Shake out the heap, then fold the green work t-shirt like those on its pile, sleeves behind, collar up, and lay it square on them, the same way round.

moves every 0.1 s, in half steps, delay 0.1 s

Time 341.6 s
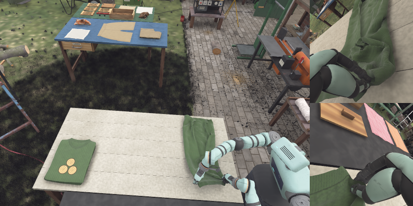C547 R580818370500600500429500429000t515536603i518548605m507546604e656790426 L629818370500600500553500415000t512460602i518454605m502461602e663797283

R507492505
hold
hold
hold
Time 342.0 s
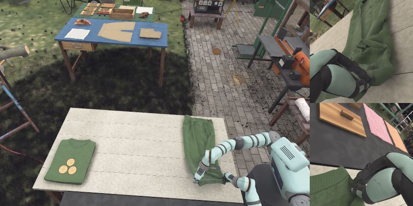C547 R580816371500600500429500429000t515536603i518548605m507546604e656790426 L629817370500600500554500416000t512460602i518454605m502461602e662796284

hold
R509498504
hold
R507498505
hold
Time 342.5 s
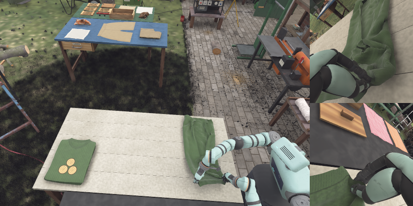C547 R580817371500600500429500429000t515536603i518548605m507546604e656790427 L629817370500600500553500415000t512460602i518454605m502461602e662796284

hold
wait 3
R506488507 L502488505498500499500
R506478513497498501500 L502478511
R508468518493498502500 L504468517496500500500
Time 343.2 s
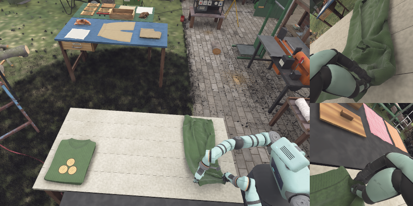C547 R580815371500600500430500429000t515536603i518548605m507546604e656790427 L629815371500600499553499415000t512460602i518454605m502461602e662795285

R507464522493500502500 L505462521493500502500
R507460526494500500500 L503458525493500502500
R508456529492500499500 L503456527491500501500
R507454533491500501500 L503454531491500501500
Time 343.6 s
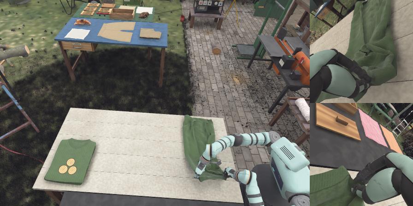C547 R581808376500600495430496429000t515536603i518548605m507546604e655788432 L629808375500600494553495416000t512460602i518454605m502461602e659789290

R506456536491500501500i498474486 L506456536491500501500
R507456539489500500500 L505458538489500500500
R508458541487500500500t504534478e501490537 L504458540489500500500
R508462541489500500500m497488493 L503460542489500502500
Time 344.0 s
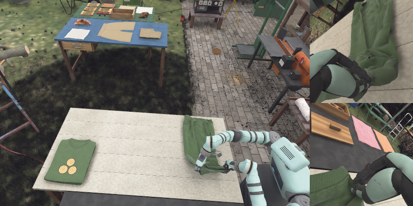C547 R581798383499599487430490429000t515535603i518548605m507546604e654786440 L630799383500599486553489416000t512460602i518454605m502460602e656780300

R506466541489500500500i498474485 L506464541490500503500
R505470538489500500500m497487493 L506470536491500501500
R506476534491500501500t504534477 L504476534491500501500
R506480530494500500500 L505480527493500502500
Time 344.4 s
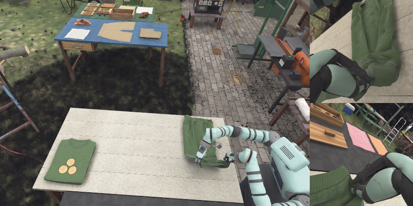C547 R582792392499598479430484430000t514536603i518548605m505545605e655785448 L630792391500598479553482417000t512459602i518454605m502460602e656772312

R505484521496500500500t505535477 L503484520
R505490510497500501500 L504490512
hold
Ri498473485 L503496499
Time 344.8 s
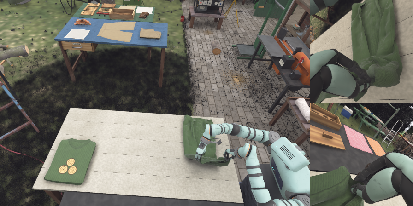C547 R582789396499597476430482431000t514536603i517548605m505545605e655785453 L630790395499597476553480418000t512459602i518454605m502460602e656768319

hold
hold
L503496499498500499500
R503496497
R501496496
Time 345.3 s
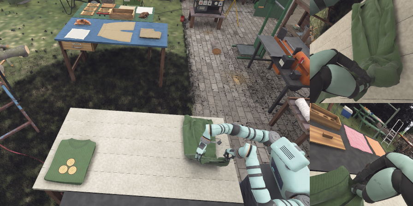C547 R582789395499597476430482431000t514536603i518548606m505545605e655785453 L630789395499597476553480418000t512459602i518454605m502460602e656768319

L503498499
hold
hold
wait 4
B500499500
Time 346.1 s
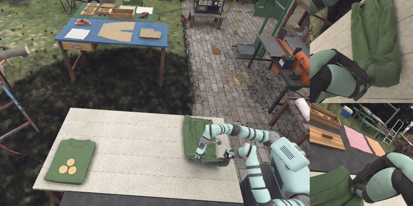C547 R581789395499597476430482431000t514536603i518548606m505545605e655785452 L630789395499597476553480418000t512459602i518454605m502460602e656768319

B500494500
B500485500
B500475500
B499465500
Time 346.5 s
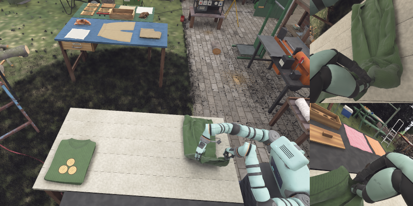C547 R582789398499597477430482431000t514536603i518548606m505545605e655785455 L630789398499597476553480418000t512459602i518454605m502460602e656768322

B499456500
B500448500
B500443500
B499438500
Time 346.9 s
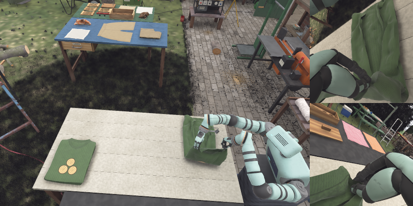C547 R583789420499597476430482431000t515536603i518548606m505545605e656785474 L632789419499597476553480418000t512459602i518454605m502460602e657768341

B499435500
B499433500
B499433500
B500435500
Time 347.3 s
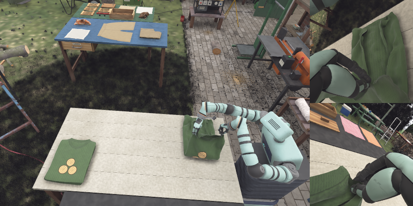C547 R584789449499597476430482431000t515536603i518548606m505545605e658785502 L633789448499597476553480418000t512459602i518454605m502460602e659768369

B500438500
B499443500
B499450500
B500457500
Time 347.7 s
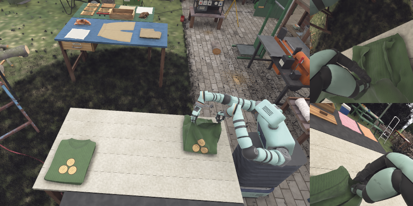C547 R585790476499597476430482431000t515536603i518548606m505545605e659785529 L634790476500597475553479418000t512459602i518454605m502460602e660768396

B500465500
B499475500
B499485500
hold
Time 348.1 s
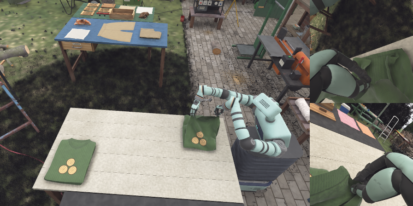C547 R586790489499597476430482431000t515536603i518548606m505545605e660785545 L635790489500597475553479418000t512459602i518454605m502460602e661768412

hold
hold
hold
hold
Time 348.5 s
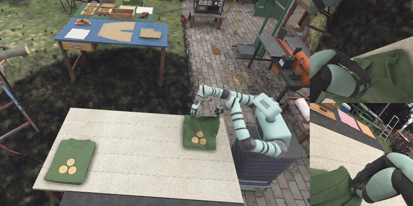C547 R586789489499597476430482431000t515536603i518548606m505545605e660785546 L635789489500597476553480418000t512459602i518454605m502460602e661768413

hold
hold
hold
hold
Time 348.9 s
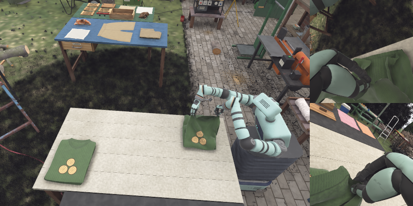C547 R586789490499597476430482431000t515536603i518548606m505545605e660785546 L635789489499597476553480418000t512459602i518454605m502460602e661768413

hold
hold
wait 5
R504502506496500500500 L502502505496500500500
R504508512493500502500 L502508511493500502500
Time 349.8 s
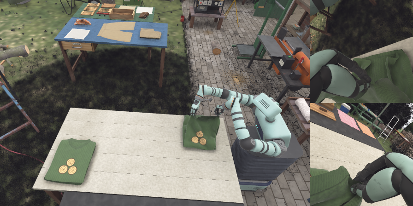C547 R586789489499597476430482431000t515536603i518548606m505545605e660785546 L635790489499597475553479418000t512459602i518454605m502460602e661768413

R502516522489500500500 L501514520489500500500
R503518527485500499500 L502518522487500501500
R502522529485498501500 L503522527484500503500
R502522529482498502500 L502522529482498502500
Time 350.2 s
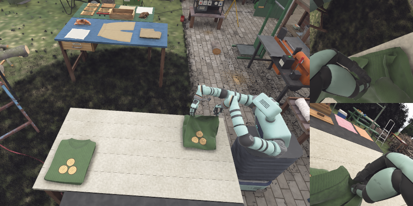C547 R586793494499594467430475433000t515536603i518548606m505545605e660791553 L635794493499594467554472420000t512459602i518454605m502460602e661767419

R503526531481500499500 L502524529482498502500m502507496
R502526533481500499500 L502526529482500502500
R501526532480500501500 L502526529482500502500
R502526529482498502500m499487492 L502526529483500500500t506471479i497524486
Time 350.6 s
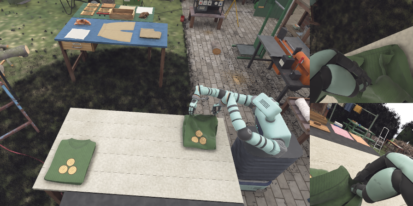C547 R586800501498589454431466437000t515536603i518548606m505545605e661800562 L635800500498589454554462425000t512455600i518459603m504460602e661767430

R501524526485498501500 L502524524485500501500t506474481i498521487
R500520522485500499500 L503520520487500501500
R503514516487500500500 L503514516489500502500
R504510512491500501500 L502510511493500502500
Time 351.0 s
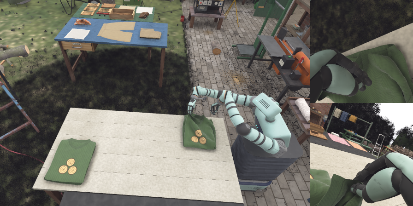C547 R585805506498583444431458441000t515536603i518548606m505545605e664809567 L635805505499582443555453431000t512453599i518460603m504459603e663768441

R504504506 L502504505497500501500
hold
Lt504481486i499516491m500506497
Lt503487491i500512495m500504498
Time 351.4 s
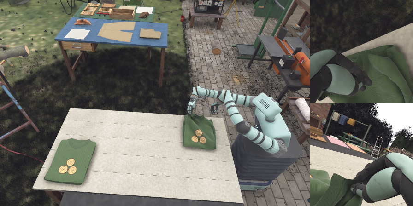C547 R585806508498581441431456442000t515536603i518548606m505545605e665811568 L635806506498581442555452432000t512453599i518460603m504459603e664769445

Lt501494495i501507498m500501500
R503496499 Lt501502499i503503500m501499501
L503496497t500509502i504498502m501497502
L504496495i500497501
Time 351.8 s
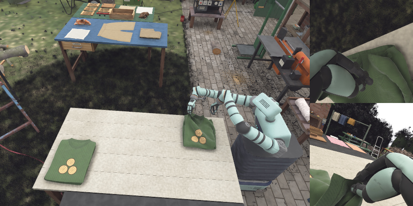C547 R585806508498581441431456442000t515536603i518548606m505546605e664811568 L635806506498581442555452432000t512454599i520460605m503459604e664769444

hold
Lt498506501i500498500
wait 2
Lt497506502i501499501
Lm500497501
Lt497512503m500500502
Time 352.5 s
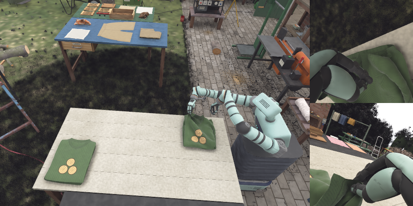C547 R585806508498581441431456442000t515536603i518548606m505546605e664811568 L635806506498581442555452432000t512457598i520457605m503458604e664768444

R503496497 L501498496
R502496494 L502498494 B500499500
R504496491 L502496490t497508502 B500497500
R502496488 L502496488t499505501i499501500 B500495500
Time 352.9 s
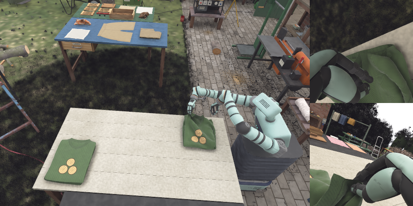C547 R585806507498581441431456442000t515536603i518548606m505545605e664811568 L635806506498581442555452432000t510466600i521456606m503458606e663768444

R503496486 L503498486t501505501i498503499m500501499 B500493500
R503496482 L503498482t503489496i497513495m501506496 B500491500
R502498477 L500496477t505474487i496522489m501511493 B500489500
R503498475 L501496475t506467481i495522486m501512492 B500488500
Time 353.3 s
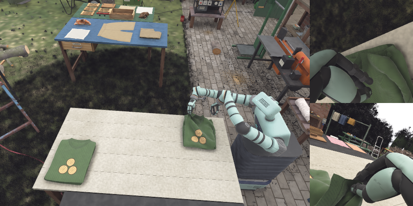C547 R585806507498581441431456442000t515536603i518548606m505545605e664811570 L635806506498581442555452432000t510470601i520461605m503460605e663768443

R504496474 L502496473t505476487i497513492m500509494 B500487500
R502496471 L502496471t504484492i500509495m500507496 B500486500
R501496468 L501496468t503491496i501503499m500505498 B500486500
R502496467 L501496468t502498499i502499501m499502499 B500485500
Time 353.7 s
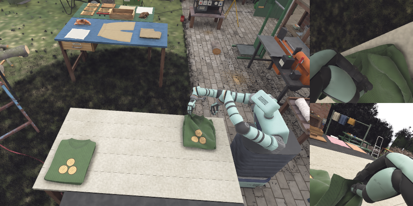C547 R585806507498581441431456442000t515536603i518548606m505545605e663811572 L635806506498581442555452431000t510463600i516467602m505460604e662768443

R503496465 L502498467t501506501i504494502m498500500 B500484500
R502496467 L502498467t502508502i505493503m499499500 B500484500
R503496469 L501496468 B500484500
R503496469 L499496468 B500485500
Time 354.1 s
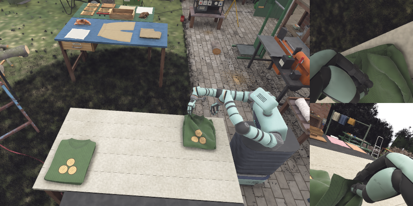C547 R585806507498581441431456442000t515536603i518548606m505545605e662811575 L635806505498581442555452431000t509466600i519463604m503459605e662767443

R502496471 L501496468t501492498i499506498m500503499 B500486500
R501496470 L503496469t504477490i497516492m501509495 B500486500
R502496473 L502496473t506467481i495523486m501513492 B500487500
R503496475 L500498477t505473484i497518489m501511493 B500488500
